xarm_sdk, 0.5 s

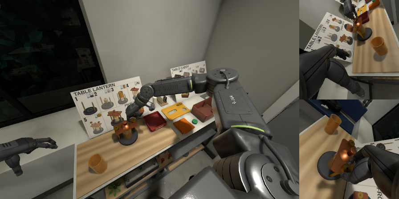R 488 -137 138, 1 -3 -100, 21 98 -2, 11, tips 15 24 104, 12 57 106, 6 38 53, -8 35 48, -18 35 43. L 438 236 207, 0 0 -100, -53 85 0, 81, tips 13 11 103, 20 -89 104, 5 -90 105, -9 -34 55, -18 -33 50. Base. Camera 127 -40 592, 67 -37 -64, -49 -87 0
right.set_servo_cartesian([487.5, -136.9, 137.7, -178.7, 0.8, 168.0])
right.set_gripper_position(116)
right.move_thumb(14.5, 23.6, 104.1)
right.move_index(12.2, 56.7, 105.8)
right.move_middle(5.6, 37.7, 53.0)
right.move_ring(-8.1, 34.9, 48.0)
right.move_little(-18.1, 34.5, 43.1)
left.set_servo_cartesian([438.2, 235.5, 206.7, -180.0, -0.1, -148.2])
left.set_gripper_position(850)
left.move_thumb(12.7, 10.6, 103.2)
left.move_index(19.9, -88.9, 104.3)
left.move_middle(5.3, -89.5, 105.2)
left.move_ring(-8.6, -33.6, 55.4)
left.move_little(-18.2, -33.0, 50.4)
base.move(0.0, 0.0, 0.0)

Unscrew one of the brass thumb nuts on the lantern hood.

right.set_servo_cartesian([487.8, -135.6, 138.2, -180.1, 0.1, 217.8])
right.set_gripper_position(0)
right.move_thumb(13.2, 35.7, 100.8)
right.move_index(14.6, 41.3, 101.5)
right.move_middle(5.6, 37.3, 53.3)
right.move_ring(-9.1, 35.9, 47.0)
right.move_little(-17.7, 34.2, 43.3)
left.set_servo_cartesian([438.7, 235.2, 206.5, -180.0, -0.1, -148.2])
left.move_thumb(12.7, 10.3, 103.3)
left.move_middle(4.8, -89.6, 105.2)
left.move_ring(-8.7, -34.0, 55.4)
left.move_little(-17.9, -33.0, 50.4)
base.move(0.0, -0.2, 0.0)
